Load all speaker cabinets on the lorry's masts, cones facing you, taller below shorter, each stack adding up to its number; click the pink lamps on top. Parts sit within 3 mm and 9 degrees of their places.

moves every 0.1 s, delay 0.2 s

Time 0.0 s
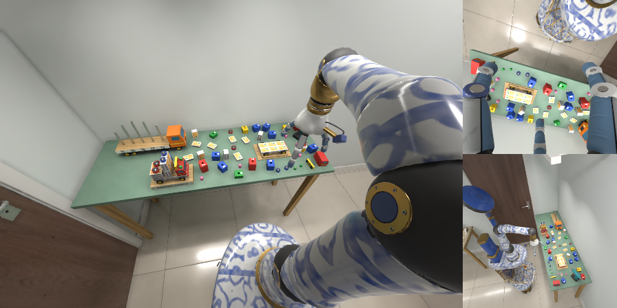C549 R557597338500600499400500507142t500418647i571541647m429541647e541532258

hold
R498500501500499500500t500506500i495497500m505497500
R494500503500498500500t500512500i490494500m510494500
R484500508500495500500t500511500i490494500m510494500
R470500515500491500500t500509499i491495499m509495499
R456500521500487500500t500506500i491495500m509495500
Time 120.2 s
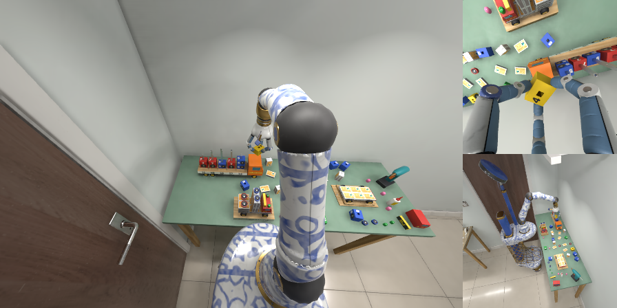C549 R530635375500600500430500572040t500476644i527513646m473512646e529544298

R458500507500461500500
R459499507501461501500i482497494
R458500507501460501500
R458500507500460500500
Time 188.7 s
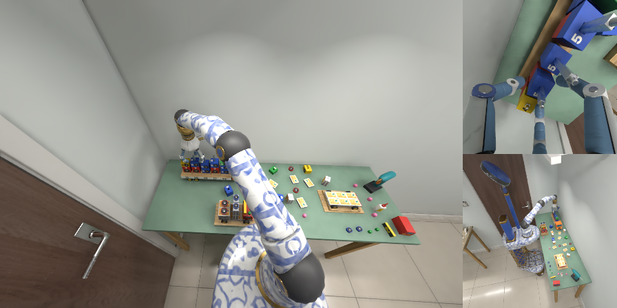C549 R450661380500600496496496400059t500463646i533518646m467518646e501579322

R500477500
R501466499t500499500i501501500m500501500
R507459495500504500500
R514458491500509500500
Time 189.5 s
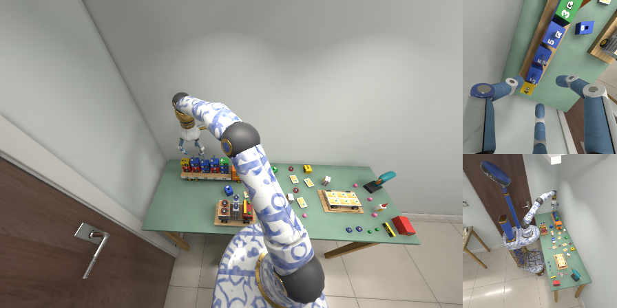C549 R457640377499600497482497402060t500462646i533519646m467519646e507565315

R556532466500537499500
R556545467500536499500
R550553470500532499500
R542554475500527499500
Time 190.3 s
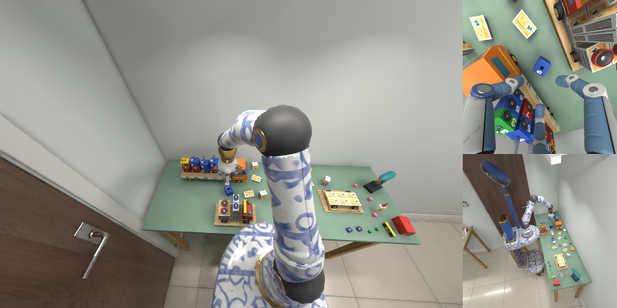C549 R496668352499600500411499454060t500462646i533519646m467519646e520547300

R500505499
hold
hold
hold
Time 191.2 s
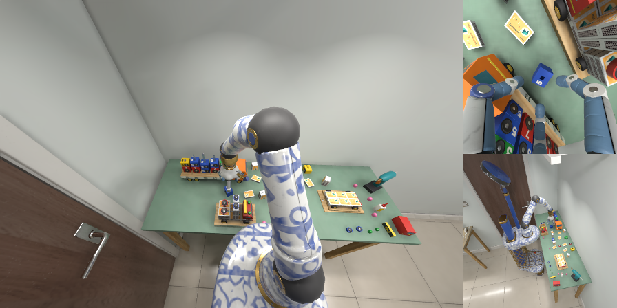C549 R497676351500600500410500456060t500462646i533519646m467519646e519550305

R499530499
R500528500t500502500i498499500m502499500
R500520500t500507500i493496500m507496500
R500511500t500511500i490495500m510494500
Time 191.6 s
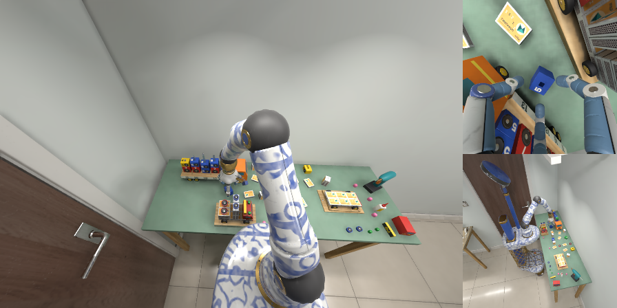C549 R497686351500600501410500456060t500462646i533519646m467519646e516555310

Rt500511500i490495500m510494500
Rt500499500i499500500m501499499
Rt500499499i494498498m506497497
Rt500504497i488494495m513494494
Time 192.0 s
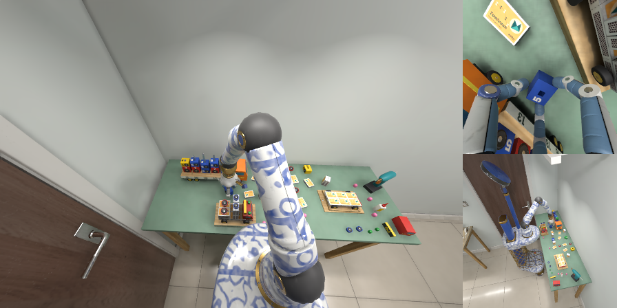C549 R497692351500600501410500456045t500472646i528515647m472515647e515559313

Rt500510496i483492493m517492493
Ri484493494
Rt500505499
R500496500t500504499
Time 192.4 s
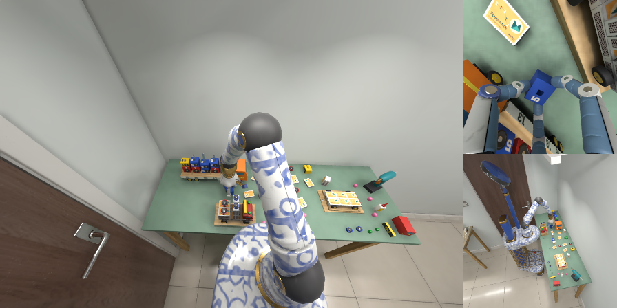C549 R497692351500600501410500456040t500475644i528513646m473511645e515559313

R500490500
R500477500
R499464500500499500500e506480479
R496452503500495500500
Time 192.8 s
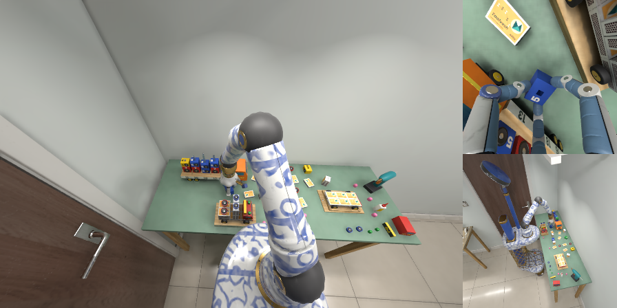C549 R497690351500600501410500456040t500476644i528512646m473511645e515558312

R489446509499490500500
R479444518499481500500m516496495
R469444527499471499500
R462444532500465499500i484495494
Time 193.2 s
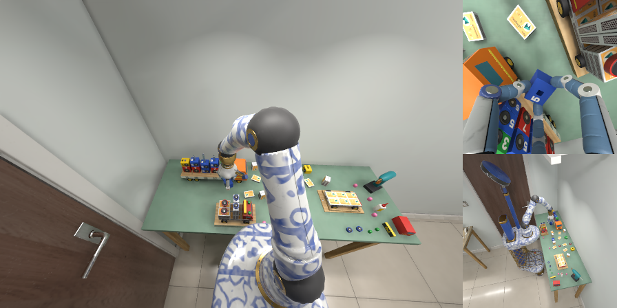C549 R495671353500600501414500449040t500476644i528512646m473511645e519549303

R458444535500462500500
R458447535500461500500
R460453535500463500500
R466466529500469500500
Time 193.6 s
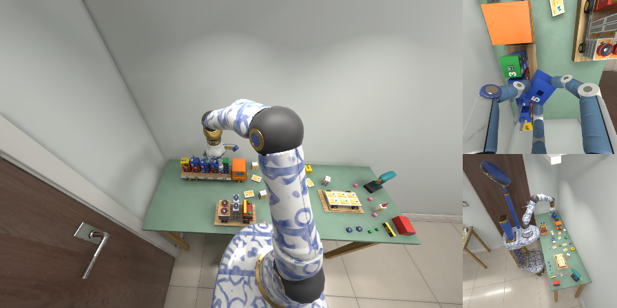C549 R480647366500600500446500416040t500476644i528512645m473512645e519549303

R475481521500476500500i483496494
R485496512500486501500
R493507506500494501500
R498512503
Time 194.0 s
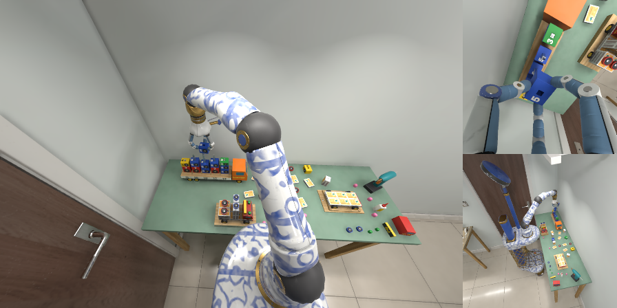C549 R466632378501600500489500401040t500476644i528512645m473512645e513559312

R499511501m517496494
R500507500501500500500
hold
hold
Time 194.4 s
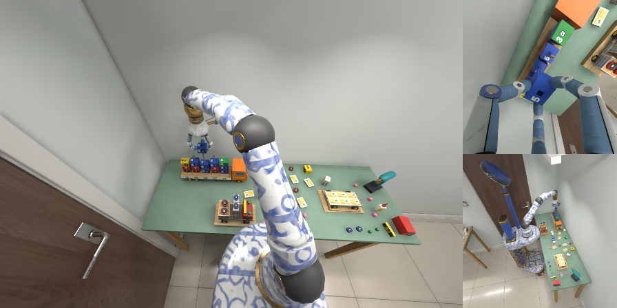C549 R464636379500600499495499400040t500476644i528513645m473512645e512562315

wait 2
Ri483496495
R499502499498498500500
R498504499497497499500
R499505500
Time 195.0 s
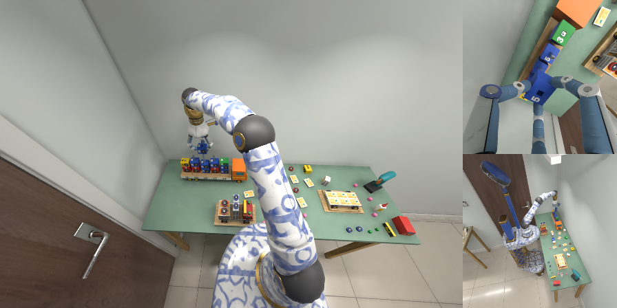C549 R464637379500600500495500400040t500476644i528513646m473512645e512562314

R499505500
R500504500
R500505500
R501505500
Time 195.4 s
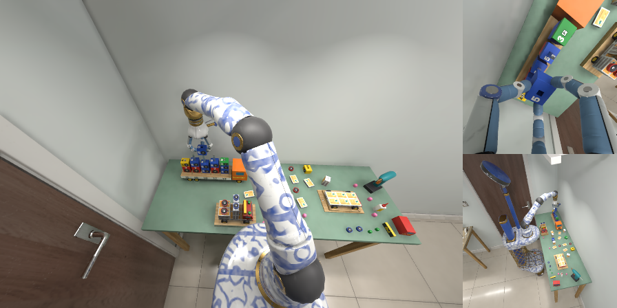C549 R464639379501600498497498400040t500476644i528513646m473512645e511564316

R501505500m517497494
R500504500i483496494
R500504500e497500499
R500504500
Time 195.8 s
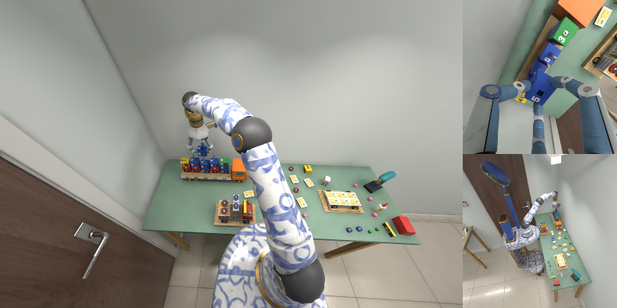C549 R464641379501600498497498400040t500476644i528513646m473512645e511564316

R500504500
R500503500
Ri483497494
hold
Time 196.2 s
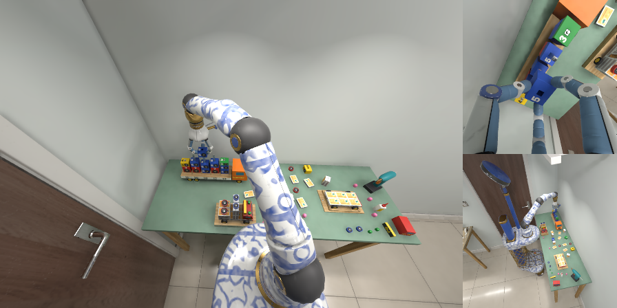C549 R464643379501600498497498400040t500476644i528513646m473512645e510564316

hold
R500502500
R500506500
R501515499
R501523500t500503499i487496496m513496496
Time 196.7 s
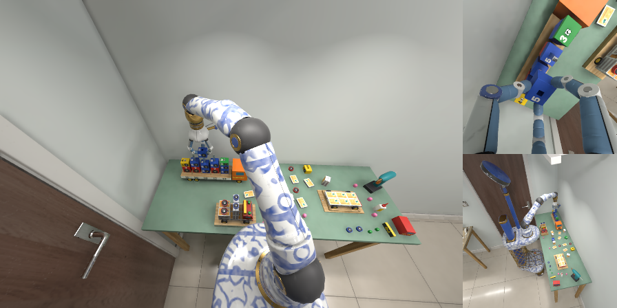C549 R464644379501600498497498400040t500476644i528513646m473512645e510564316

R500527500t500501500i495499499m505499499
R500526500t500499500i501500500m500501500
R500518500t500499500i501501500m499501500
R500510500i499500500m501500500
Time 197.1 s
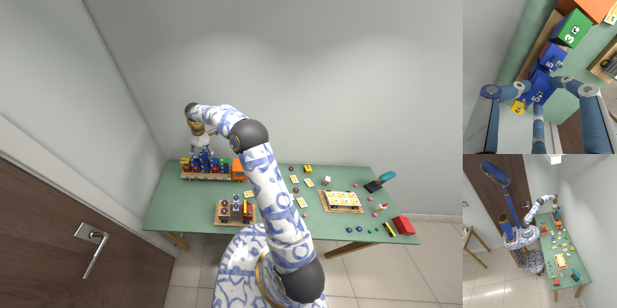C549 R464654379501600497497498400041t500475644i528513646m472512646e510567318

Ri499500500m501500500
Rt500496500i502502500m498502500
Rt500492501i504505500m495505500
Rt500491502i504506500m495506500
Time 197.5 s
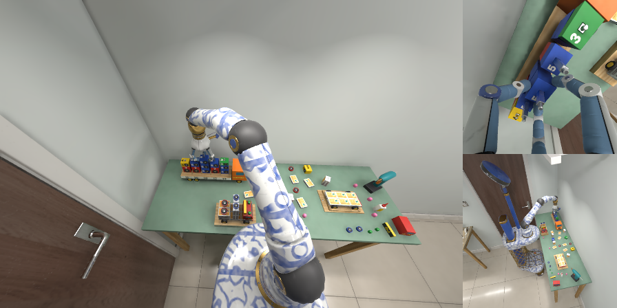C549 R464658379501600498497498400044t500474644i530514646m471513646e510568319

Rt500493501i502503500m498504500
Rt500496501i500501500
R501500500
hold
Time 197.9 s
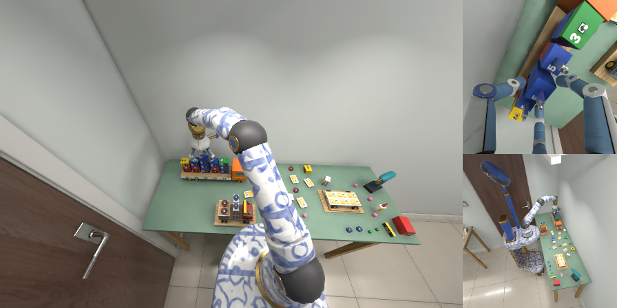C549 R464657379501600498497498400058t500465646i533519646m467518646e510568319

R500500500t500499500
hold
R500499500
R500496500
R500490500
R500477499
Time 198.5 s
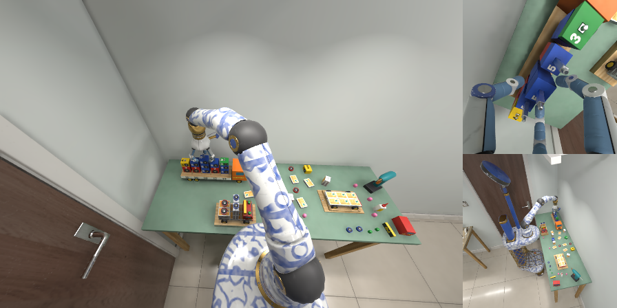C549 R464658379501600498497498400059t500463646i533519646m467518646e510568319

R502466499499501500500
R508465498499504500500
R517470497499510500500
R534481494499519500500t500503499i495497499m505498499
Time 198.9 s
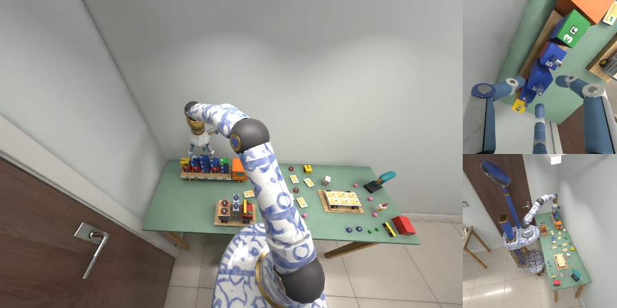C549 R464649379501600497497497400059t500463646i533519646m467518646e511566317

R549491491498528501500t500500501i499500500m501500500
R560498491498534501500t500504500i494497499m505497499
R565500492498538501500t500499501i502501501m498501501
R567500493497539501500m498501501e524480481
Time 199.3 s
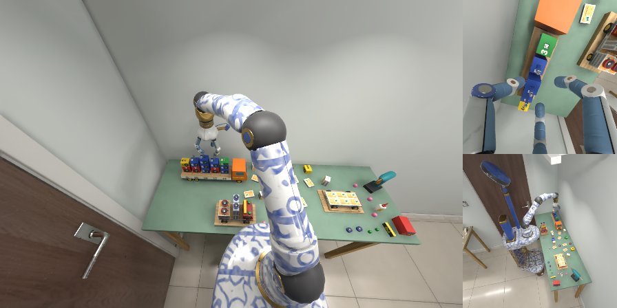C549 R477640376499600496471496404054t500464646i530517646m470518646e519556312

R566499494497538501500e521484483
R566499495498538501500t500499500e521487485
R566500497499538502500e520490487
R566500499499538502500
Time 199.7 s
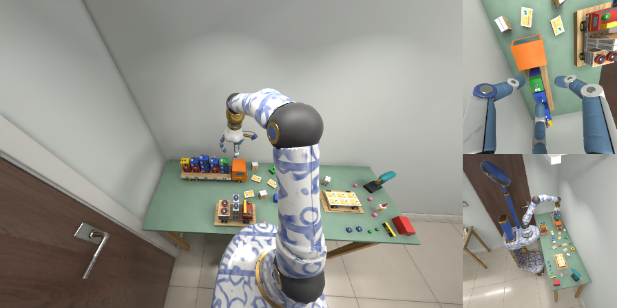C549 R505640373494600495424492435057t500464647i532518647m469518647e530547304

R566500500499537502500
R567500501499538502500
R567500503500538502500
R565500505500538501500
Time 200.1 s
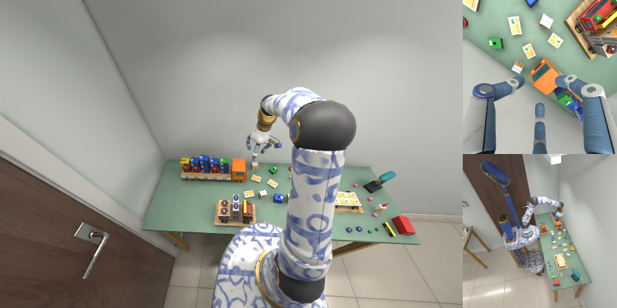C549 R532640372489599499402489486057t500463647i532518647m468518647e538544299

R565500506500538501500
R566500507501538501500
R566501508502538501500
R565509510502538501500
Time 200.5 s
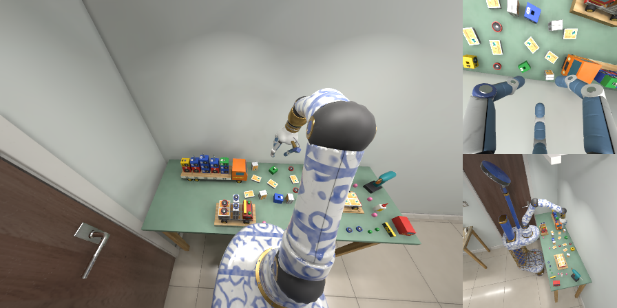C549 R560640374487599505410486541057t500463647i532518647m468518647e546545300

R564519513502537501500
R564534515502537501500
R564546515503537500500e523535532
R558554515503534500500
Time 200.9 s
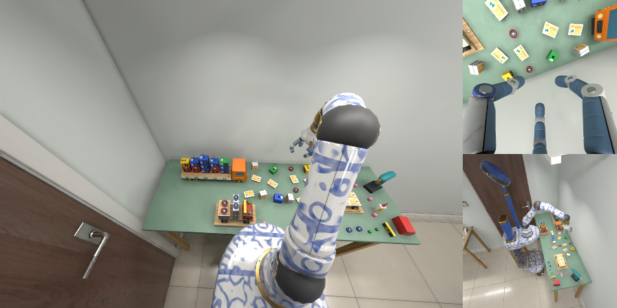C549 R588644378490599514446483582057t500463647i532518647m468518647e555550306

R548556513502528499500
R531552509502519499500
R515544506502510499500
R505528503
